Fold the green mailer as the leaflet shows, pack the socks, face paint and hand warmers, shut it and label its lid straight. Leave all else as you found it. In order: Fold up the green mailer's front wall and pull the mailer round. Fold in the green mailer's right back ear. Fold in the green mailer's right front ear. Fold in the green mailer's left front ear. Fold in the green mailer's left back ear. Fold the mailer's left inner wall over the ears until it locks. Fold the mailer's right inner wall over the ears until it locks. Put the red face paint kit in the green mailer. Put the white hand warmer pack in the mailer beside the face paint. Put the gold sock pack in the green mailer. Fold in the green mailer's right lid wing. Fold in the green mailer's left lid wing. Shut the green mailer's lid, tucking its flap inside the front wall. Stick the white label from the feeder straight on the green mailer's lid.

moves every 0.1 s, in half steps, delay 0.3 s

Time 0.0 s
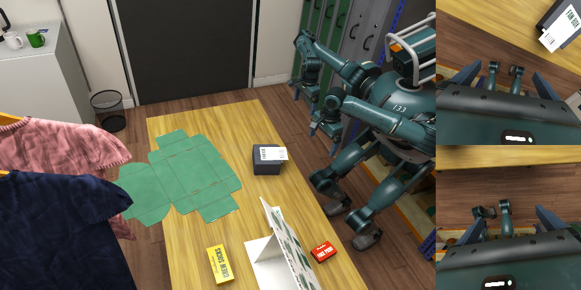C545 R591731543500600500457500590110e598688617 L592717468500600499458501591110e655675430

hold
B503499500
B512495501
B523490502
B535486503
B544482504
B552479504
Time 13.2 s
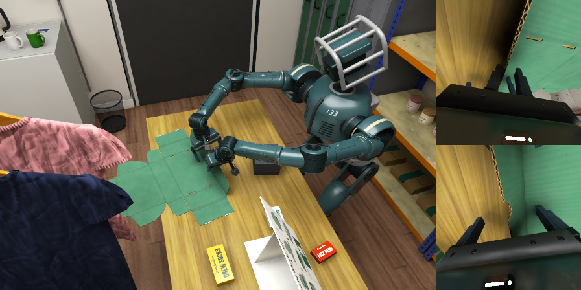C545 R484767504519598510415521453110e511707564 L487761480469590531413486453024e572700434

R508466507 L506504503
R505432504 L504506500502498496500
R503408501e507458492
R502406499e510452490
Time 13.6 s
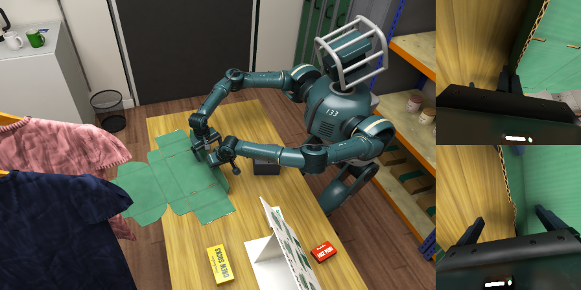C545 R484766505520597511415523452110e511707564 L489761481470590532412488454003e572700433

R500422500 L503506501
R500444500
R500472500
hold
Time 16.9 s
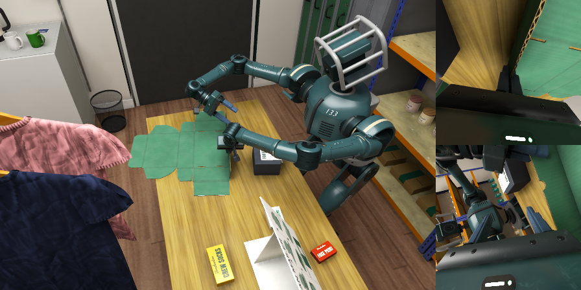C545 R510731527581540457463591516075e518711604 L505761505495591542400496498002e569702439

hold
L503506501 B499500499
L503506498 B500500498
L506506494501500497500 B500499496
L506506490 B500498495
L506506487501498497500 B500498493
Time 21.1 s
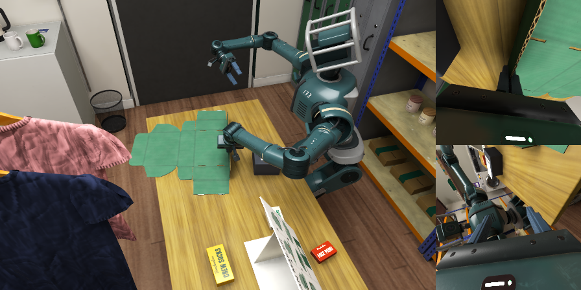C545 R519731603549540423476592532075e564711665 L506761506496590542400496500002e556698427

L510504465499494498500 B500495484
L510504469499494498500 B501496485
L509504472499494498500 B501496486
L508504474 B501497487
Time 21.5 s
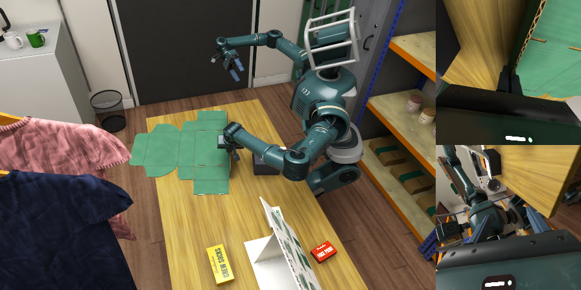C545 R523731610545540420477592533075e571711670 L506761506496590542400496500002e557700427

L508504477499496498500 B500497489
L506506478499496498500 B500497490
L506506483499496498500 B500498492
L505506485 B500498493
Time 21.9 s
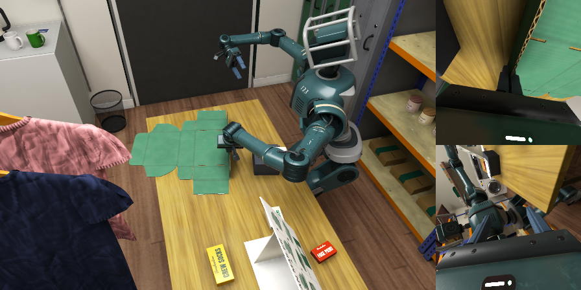C545 R525731615542540418479592534075e576711674 L506761506496590543400496500002e557703427

L505506488499498498500 B500499495
L504506491 B501499496
L503506494
B500499499
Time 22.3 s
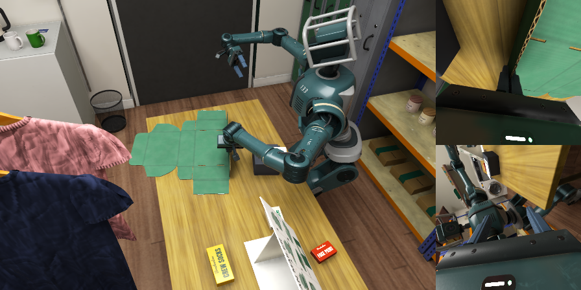C545 R527731618540540417480592535075e579711676 L506761506496590543400496500002e558704428

hold
hold
L502506499499500498500
hold
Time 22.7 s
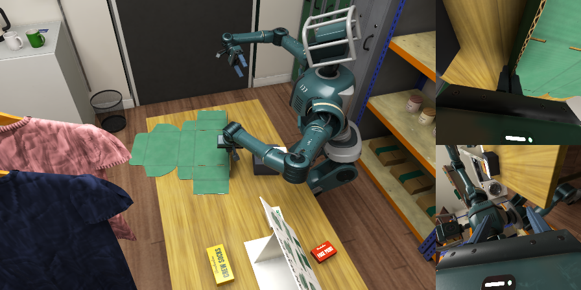C545 R527731619539540417480592535075e580711676 L506761506496590543400496500002e558705428

hold
L499502503500502496500
L500502504500502488500
L501504511499504478500
L502506515498508469500
L503508517498510464500
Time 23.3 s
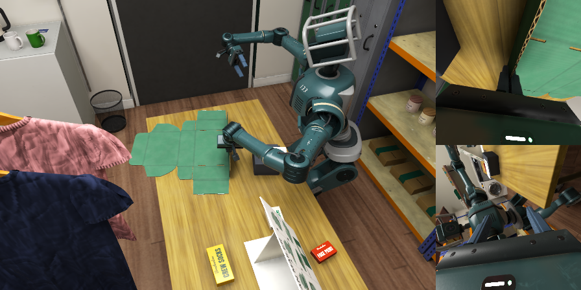C545 R527731619539540417480592535075e580711677 L506761507498590543400497500002e558705428

L503510517499510462500
L504510516498510460500
L503512517498508460500
L502514515499506462500
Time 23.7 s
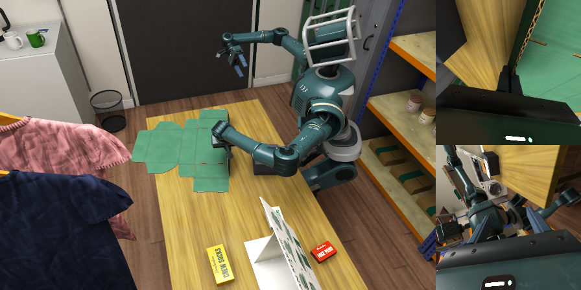C545 R527731619539540417480592535075e580711677 L505761509518589541402519504002e550702433

L501514513499506462500e452508553
L500514512498506464500
L500514512499504470500
hold
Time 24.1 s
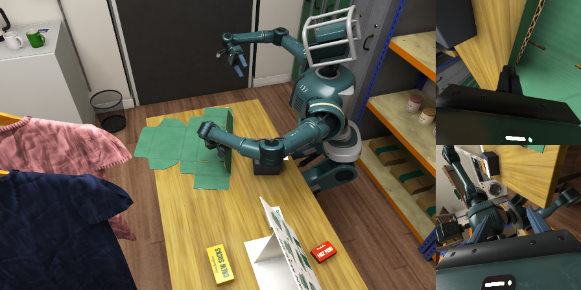C545 R527731619539540417480592535075e580711677 L505762511545581538411545507002e539703443

L503508505502502503500
L509504504505502520500
L511502503507502533500
R496502500499502498500 L514498508509504536500
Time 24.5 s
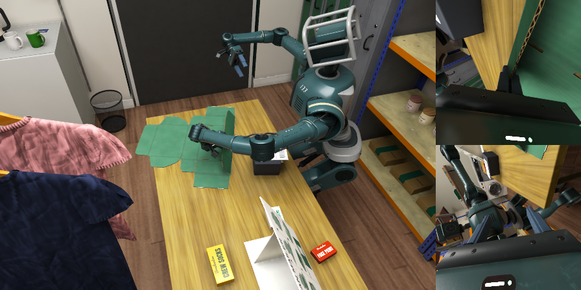C545 R527731619539540417480592535075e580711677 L504762513558573535420559508002e532704452

R491502500498504497500 L518492515513506534500
R480504502494508494500 L521484525515512531500
R470506503492512491500 L524474530517516530500
R461508504490516487500 L525468536519518529500
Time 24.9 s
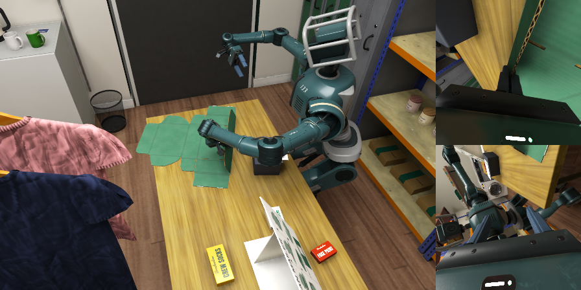C545 R527731619539539417481592534075e580711677 L507761514541583537409539512002e538702445

R458508503489518485500e482526489 L526468538520518528500e523492480
R456510504488520484500e482536489 L527470540521518525500
R455510505487520485500e484536488 L528468541521516525500
R455512505488520486500e481532488 L527468540521516525500
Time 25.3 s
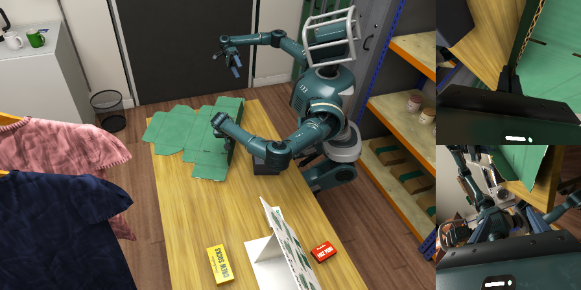C545 R520732620533531411491595530075e577714675 L512756520526586543405516526002e544701439

R457514501489520485500e484530488 L523470537522516522500
R464526497489518485500e494536490 L519478529518512515500
R473538490490516487500e498544492 L514486520509506508500
R484550484492514491500e506550494 L506492510505502504500
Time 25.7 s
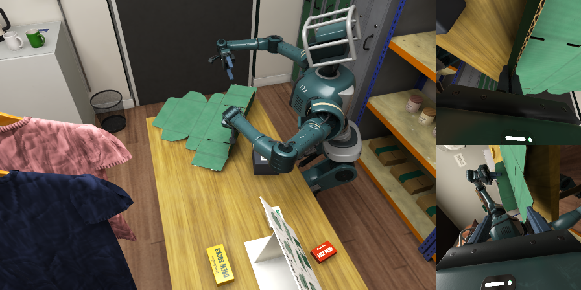C545 R510735621523520405506597522075e574721673 L518750529516583553408493538002e548700436

R491554480493512492500e510552494 L502498503503502501500
R496546481496508493500e510542494
R498532488497506495500e507528496
R500516496
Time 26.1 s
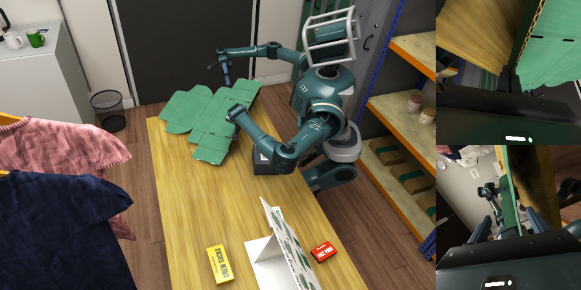C545 R505743619514512402516598514075e573730671 L520747532513580558410485541002e549701434

hold
R500500500 L500500500502500499500
hold
R499500498500500500460
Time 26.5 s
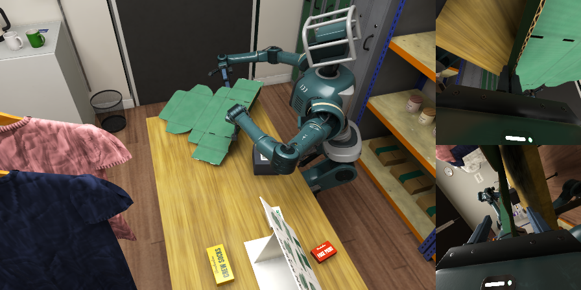C545 R505749616510509401520597511075e574736670 L520747532513580558410485542002e549701434

R493502488500500500460
R486504471500500500460e484520484
R474508450500500500460e476534470
R469512437500500500460e468538460
R472512442498500501460e471534461
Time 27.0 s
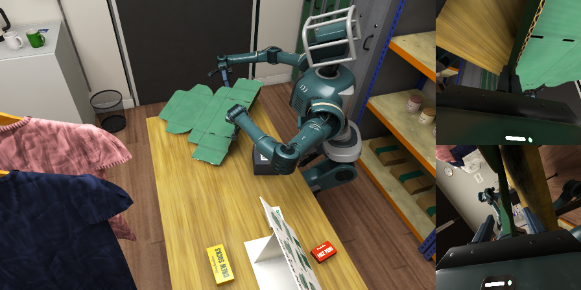C545 R504749615510509401520597511059e574736669 L520747532514580559410485541002e549701434

R478508457498500501464e479526468
R487504477e489516481
Re497510490
hold
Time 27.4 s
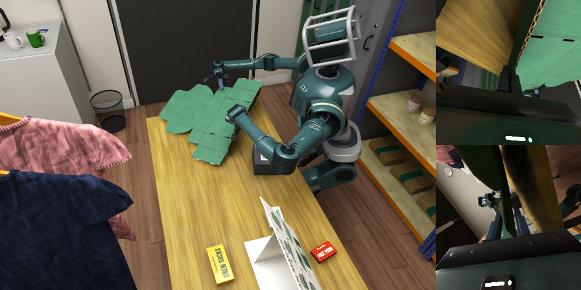C545 R498751603511509401519598511023e568743662 L520747532514580559410485542002e549701434

R500500500
R500502500502500503500
R500502500505500509500
R500502500507498517500 L500500500498500501500
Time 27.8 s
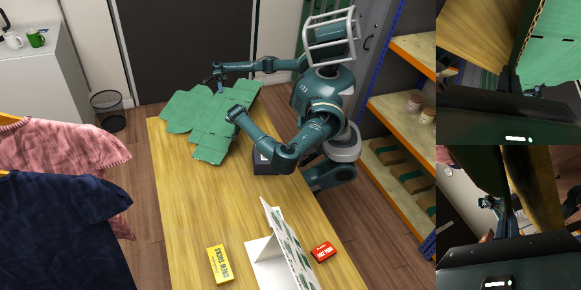C545 R497751601511509401519598511002e567746659 L520747532513580559410485542002e549701434

R499502498509496525500 L499502503
R499502498511496531500 L499502503497500502500
R499502498511494535500 L499502503497500502500
R502506499512494537500 L499500503497498502500
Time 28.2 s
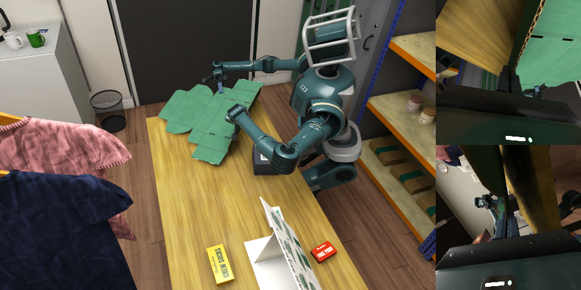C545 R497752601511513401511598514002e567746659 L520747532513581558411484542002e549701434

R502508499512496537500 L499500503497498502500
R503512498512496537500 L499500503497500502500
R503514498512496537500 L498500505497498502500
R503514498512496537500 L498498505497498502500
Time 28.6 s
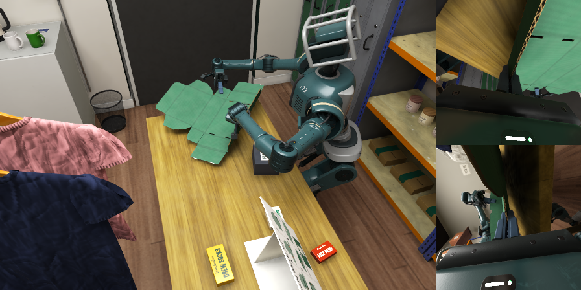C545 R497753601510523403486597521002e566745660 L520748532512583554411485543002e548699436

R503512498512496537500e519496517 L498496505497498502500
R505512497512498537500 L497496506497500502500
R505510497510498538500 L497494506497500502500
R505510497510498538500 L495490507498498504500
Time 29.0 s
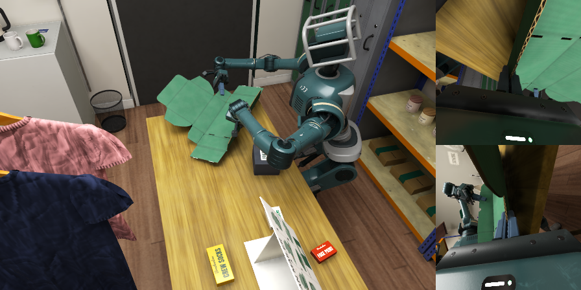C545 R498755600506532405462588527002e569745662 L520748533510586550411485543002e546698437

R504508495512498537500 L495490507498498504500
R504506495513498534500 L495488507
R503502494513496534500 L493486508500496500500
R502498495514494536500 L492484509
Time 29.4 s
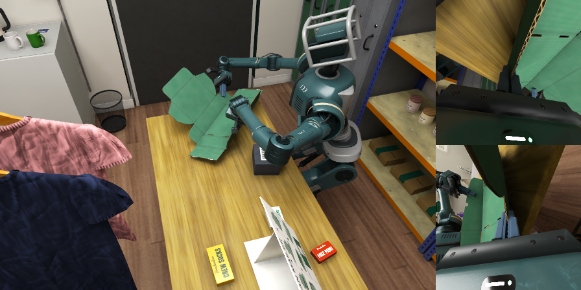C545 R499757600497540408440572533002e573745665 L519747534507589546412485544002e544695440

R501496493515494535500 L492482509503496501500
R499494494514494533500 L491482508504494502500
R499494494513492532500 L491482508504494502500
R499496494513488532500 L489484509503494501500
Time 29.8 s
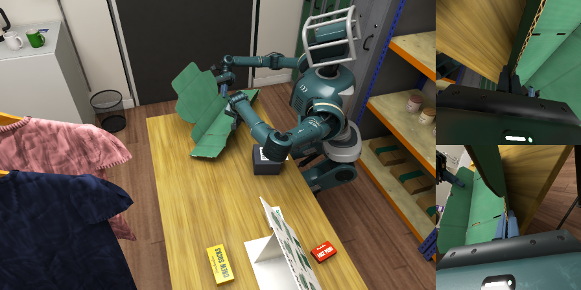C545 R500758599488547412423551538002e577745668 L518744535507590544411486543002e543693442

R498496492512486533500 L491484508503494501500
R498496492511484531500e496494500 L491486508504494502500
R498496492511482531500 L491486508504494502500
R496498493511480528500 L489488509504494502500
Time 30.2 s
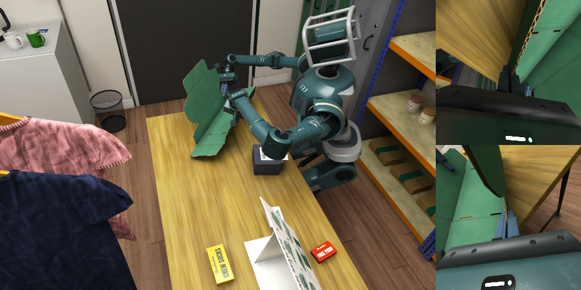C545 R499757599481552417411527537002e579745669 L516741537505590544409485540002e543692443

R496500493511480528500 L489488509504494502500
R496500493511478528500 L489490509502494503500
R496500493510476526500 L492492509501492502500
R493500492511476524500 L492492509501492502500
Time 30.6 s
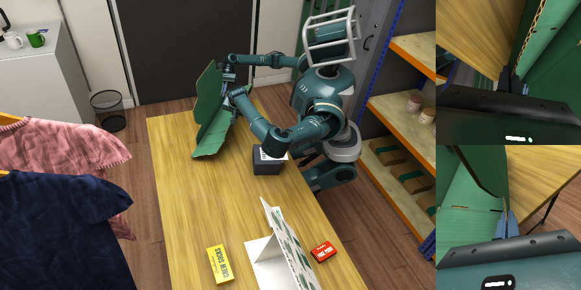C545 R498756598479555419404504527002e578744669 L514738538502589545408484536002e542691444

R493498492510478522500 L491494508
R498498492507484517500 L492496507501496502500
R499498494506490510500 L494496506
R501500493503494505500 L494496506504496502500
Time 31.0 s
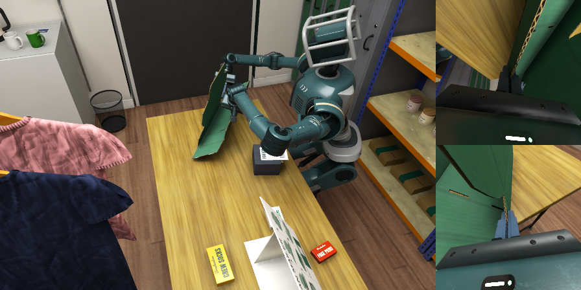C545 R496756597480557420402482512002e576745667 L513736539500589545407484532002e542689445

R502500495503496501500 Le504492500
R503502494
hold
hold
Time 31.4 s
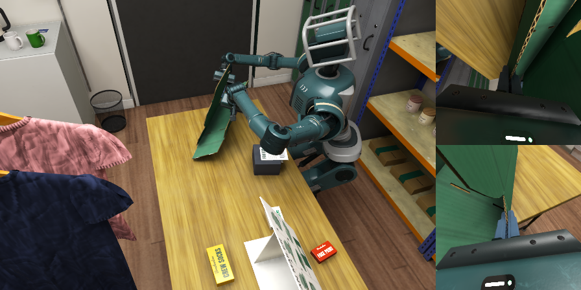C545 R496756597480558421403475506002e575745666 L512736539500590545406484531002e541689446

R496502493498500497500 L500512504502496499500
R487502494496502493500 L505526504500492496500
R476502495494506485500 L510546506500488491500
R468502495490510478500 L513560506498486488500
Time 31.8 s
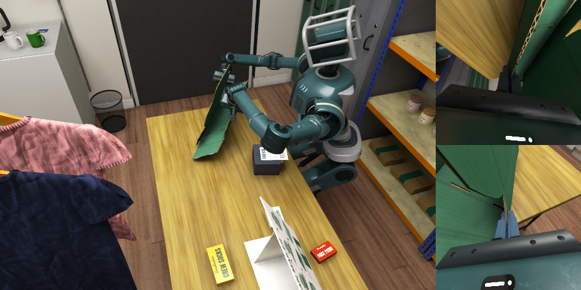C545 R496756597480558421403475506002e575745666 L512736539499589545406484531002e542688446

R465504495489510472500 L509570508498486488500
R468506495489508469500 L508572509496488489500
R474508494490506466500 L504566507498490492500
R479508496492504465500 L503556505500492496500
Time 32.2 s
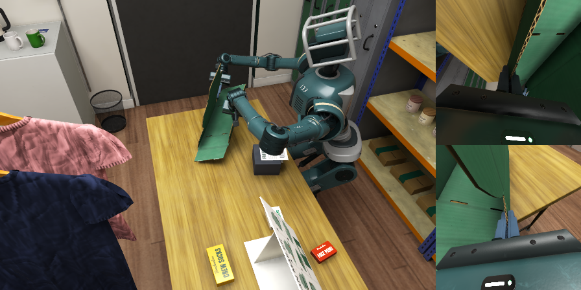C545 R489757598481556419402486513002e571745663 L515746540503590544403492523002e540690446

R484506495493502467500 L501542502e493504508
R489506497492500470500 L501530502499496498500e493504508
R492506498493500476500 L499518503e494506506
R496502498497500483500 L498510501
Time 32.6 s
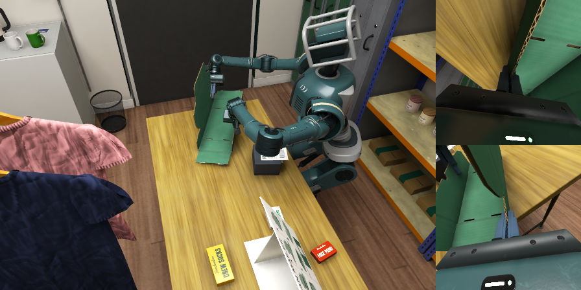C545 R484758598490555417402509517002e563743657 L516758541506590543402498518002e537694448

hold
hold
R501502497498498497511
hold
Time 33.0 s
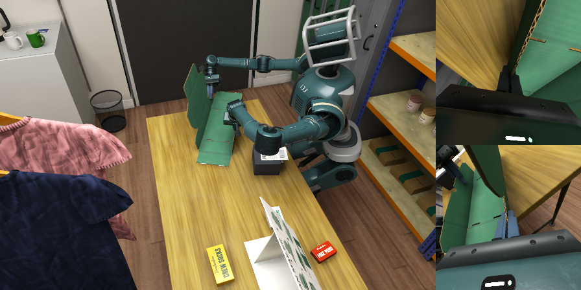C545 R482759598497553415404523517002e558741652 L516761542506591542401499517002e536694450

R501500497
hold
R501498502502500499500
R500498509503500501500
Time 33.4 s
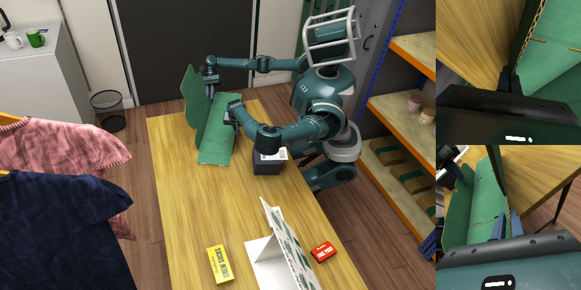C545 R482760598498553415404524517013e557741652 L516761542505591541401498516002e536694450

R501498522504500502500
R502498547510498506500 L500504500
R503496570516498507500e510474526
R497498575519502510500e514472529
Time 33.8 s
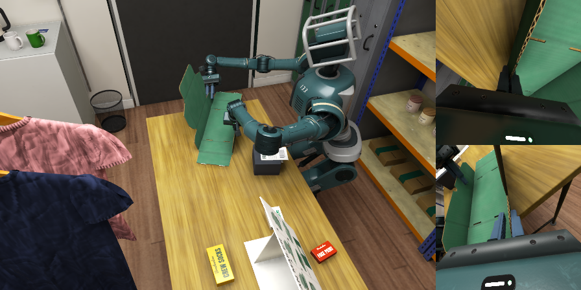C545 R482759599498554416404523517013e557740652 L516761542505591542401498516002e536694450

R488502569519508510500
R471508546519518510500
R458512524518526508500
R454516503515528503500
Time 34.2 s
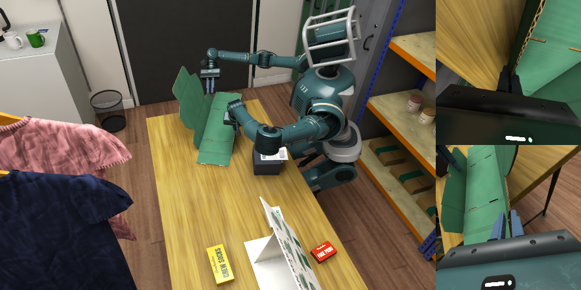C545 R482759613494563422403515520013e559736657 L516761542505591542401498516002e536694450

R456518491513528499500
R464522470508526491500
R480522456504522482500
R503520457501520474500
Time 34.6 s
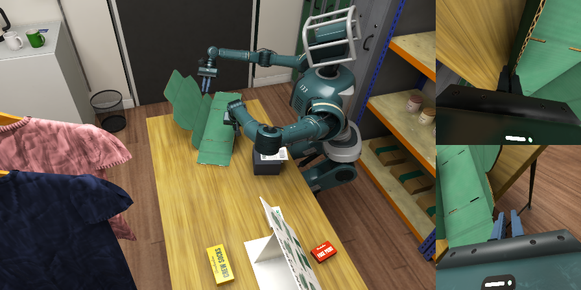C545 R473761617478571433408508538013e560734658 L516761542505591542401498516002e536694450

R527514466499520470500
R542508476498520471500
R551504485498522471500e522500527
R553498488498524471500
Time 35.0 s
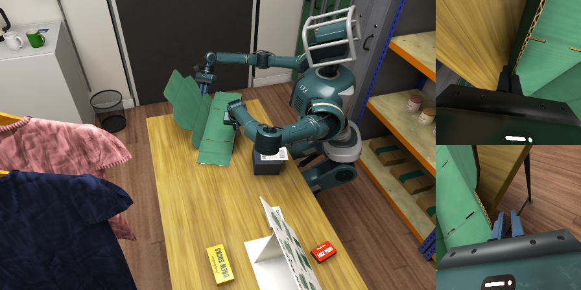C545 R471766609479577439417520553013e556735654 L516761542505591542401498516002e536694450

R550490487499526473500
R548488484501528477500
R544488480502530478500
R538488474503532480500
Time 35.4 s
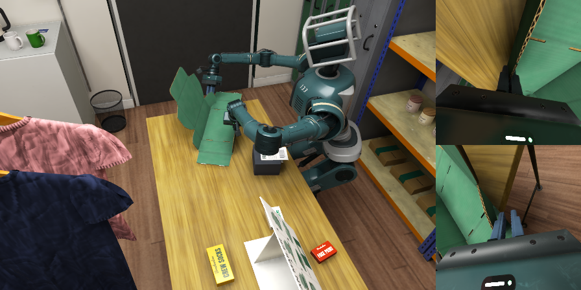C545 R482766605485579441433536565013e561735659 L516761542505591542401498516002e536694450

R532488471506532483500
R523490468511530487500
R518492467514530488500
R512494465516530491500
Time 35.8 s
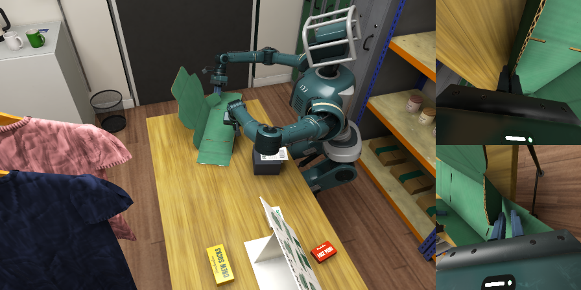C545 R491763601484583446456543579013e565734663 L516761542505591542401498517002e536694450

R508496466518530495500e478478485
R504498466520532498500e472474479
R499498466519532501500
R492500465520530503500
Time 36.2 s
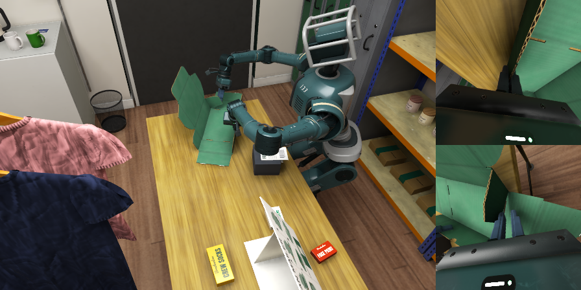C545 R495762594480589460478536591013e563731662 L516761542505591542401498516002e536694450

R486502464518530504500
R479504463516528505500
R472506467515524505500
R465508471512518505500
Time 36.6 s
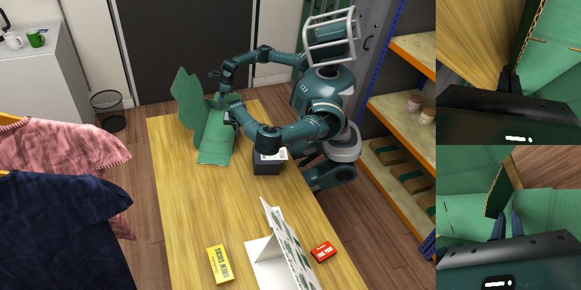C545 R494762587472594479500522598013e557727657 L516761542505591542401498516002e536694450

R461508476511512503500
R467508482508506502500
R477506488505502502500
R487504494
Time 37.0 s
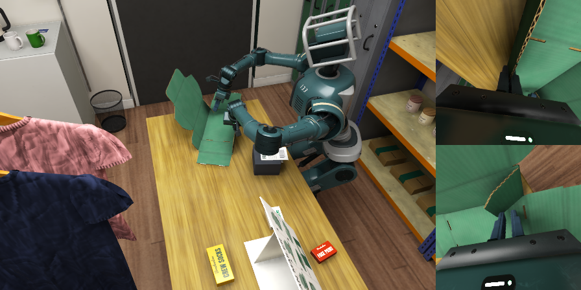C545 R488763580467594494515512598013e549725646 L516761542505591542401498516002e536694450

R495502498501500502500
R504500502498500501500
R513498506497500499500
R529494518491500496500
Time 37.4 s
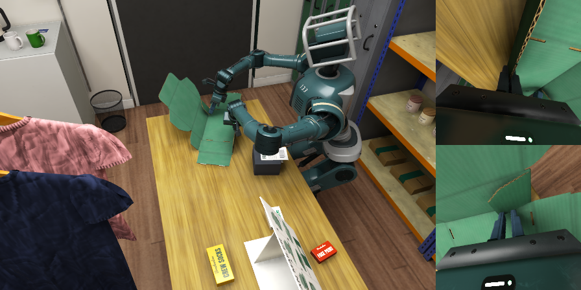C545 R484764578466594498517509598013e545724640 L516761542505591542401498516002e536694450

R542490529483500494500
R542490538476498491500
R536492539473496490500
R522496527483498494500
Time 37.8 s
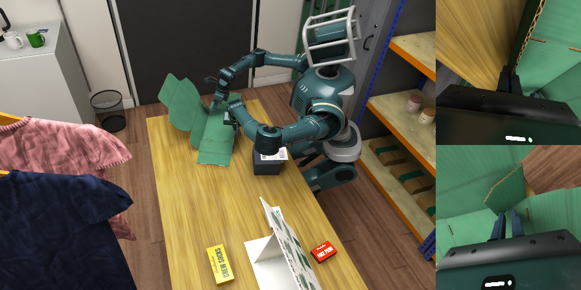C545 R488763580467594493517513598013e547725643 L516761542505591542401498516002e536694450

R508500509492498498500
L502502499503502498500
hold
hold
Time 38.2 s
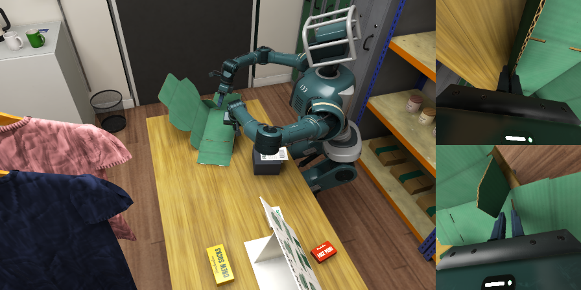C545 R494761587472594479516526595013e556728655 L516761542505591542401498516002e536694450

R503500514488498495500 L500504500
R510500526478496490500
R521502520482496489500
R532502500496498493500e513496515
